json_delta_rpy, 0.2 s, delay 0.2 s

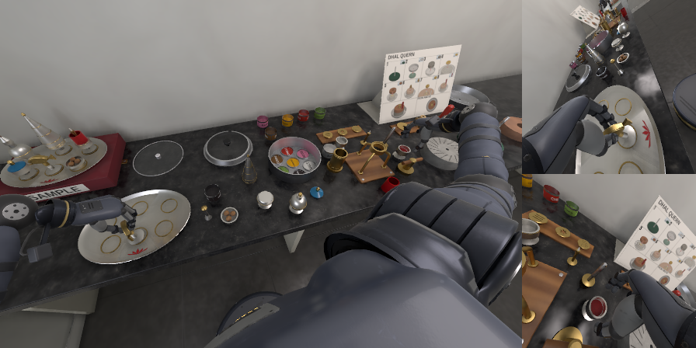R 253 -851 82, 0 0 -100, 86 -51 0, 64, tips 15 7 124, 24 86 125, 6 87 125, -10 40 66, -21 39 59. L 514 155 75, 0 1 -100, -10 99 1, 7, tips 15 -33 124, 24 -55 124, 7 -55 125, -10 -43 56, -22 -42 51. Base. Head -34 52. Camera 113 -42 605, 51 -35 -79, -56 -83 0

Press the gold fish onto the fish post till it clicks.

{"left": {"position": {"x": -0.2, "y": 0.3, "z": -0.3}, "rotation": {"roll": 0.2, "pitch": 0.0, "yaw": 16.5}, "grip": 0.00}}
